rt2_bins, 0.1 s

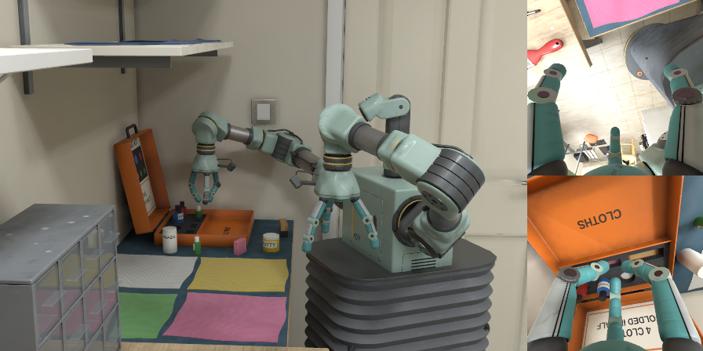R 372 -591 120, 4 -1 -100, 92 38 3, 22, tips 0 -19 147, 16 10 147, -17 10 147. L 301 231 224, 0 0 -100, -17 -99 0, 142, tips 0 82 147, 71 -41 147, -71 -41 147. Base. Camera 888 1431 643, -33 -92 -21, -94 33 0

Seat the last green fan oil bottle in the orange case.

0 131 137 127 128 129 139 215 128 128 128 128 128 128 128 128 128 128 128 128 128 128 128 0 128 128 128 128 128 128 128 128 128 128 128 128
